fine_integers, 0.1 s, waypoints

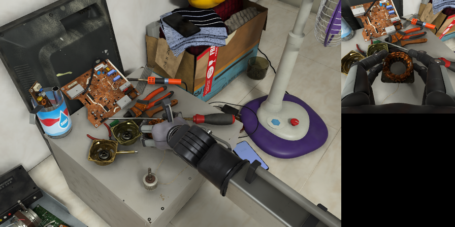R 195 898 82, 34 74 -58, 91 -41 0, 42, tips 18 -29 146, 18 29 146, -18 40 148, -18 -42 148. Camera -227 496 758, 52 44 -73, 65 -76 0
19549,89825,8231,-20331,-13127,-10523,4174,1842,-2866,14632,1842,2908,14646,-1842,4006,14792,-1842,-4176,14805

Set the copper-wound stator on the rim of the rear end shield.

19080,90056,8230,-20069,-13398,-10384,4182,1842,-2883,14635,1842,2905,14651,-1842,-774,13106,-1842,721,13110
